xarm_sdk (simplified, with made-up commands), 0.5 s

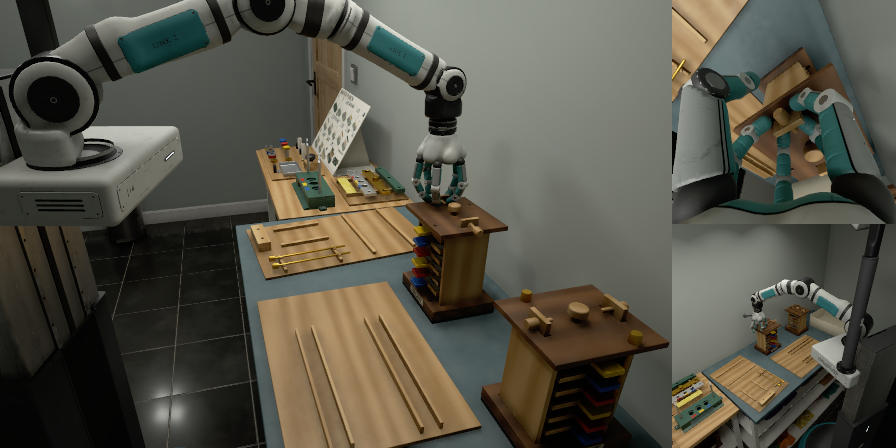R 727 261 227, 4 -3 -100, 28 -96 4, 55, tips 0 -54 147, 23 -7 147, 15 20 147, -16 21 146, -23 -7 146. Base. Camera 520 -747 647, -3 90 -44, 100 3 -1
arm.set_servo_cartesian([727.1, 261.1, 226.9, 177.7, -1.8, 16.5])
arm.set_gripper_position(296)
arm.move_thumb(0.0, -54.4, 147.0)
arm.move_index(23.0, -7.3, 146.5)
arm.move_middle(15.1, 20.4, 147.1)
arm.move_ring(-16.2, 21.3, 146.3)
arm.move_little(-23.1, -7.1, 146.1)
base.move(0.0, 0.0, 0.0)

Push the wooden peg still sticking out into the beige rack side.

arm.set_servo_cartesian([734.2, 242.9, 265.6, 176.8, -0.5, 40.3])
arm.set_gripper_position(306)
arm.move_thumb(0.0, -52.0, 147.0)
arm.move_index(23.2, -8.0, 146.7)
arm.move_middle(17.2, 23.0, 147.5)
arm.move_ring(-16.8, 23.5, 147.2)
arm.move_little(-23.2, -7.8, 146.4)
base.move(0.1, 0.0, 0.0)
